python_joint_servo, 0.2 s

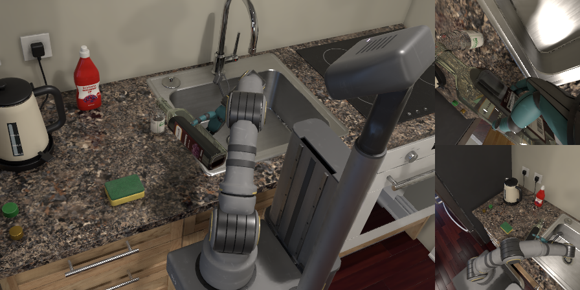R joints 119 40 -7 80 39 102 38, -22 -378 120, 99 17 0, 0 2 -100, 55, tips 10 8 104, 19 75 105, 4 76 105. Torso joints 564. Camera 478 542 1056, -39 -62 -68, -89 45 10
arm.servo_j([2.074, 0.707, -0.124, 1.389, 0.675, 1.788, 0.670])
arm.gripper.move(0.055)
arm.move_thumb(0.010, 0.008, 0.104)
arm.move_index(0.019, 0.075, 0.105)
arm.move_middle(0.004, 0.076, 0.105)
torso.move(0.564)

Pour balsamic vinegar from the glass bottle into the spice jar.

arm.servo_j([2.070, 0.710, -0.128, 1.381, 0.669, 1.803, 0.691])
arm.gripper.move(0.040)
arm.move_thumb(0.015, 0.045, 0.094)
arm.move_index(0.017, 0.045, 0.100)
arm.move_middle(0.004, 0.058, 0.103)
